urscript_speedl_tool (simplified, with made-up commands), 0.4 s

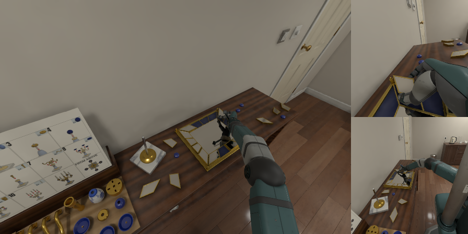R 326 687 691, -43 59 69, 85 0 53, 28, tips 15 16 124, 15 74 125, 6 43 73. Base. Head 57 46. Camera 1514, 0 72 70, 100 0 0

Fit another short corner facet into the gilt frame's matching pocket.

speedl(in_tool([0.028, 0.006, -0.025, 0.00, 0.00, 0.00]), a=5)
rq_move(225)
set_thumb([-0.001, 0.011, -0.003])
set_index([0.001, -0.012, -0.003])
set_middle([0.000, 0.000, -0.009])
set_base([0.000, 0.000, 0.000])
set_head([0.00, 0.00])
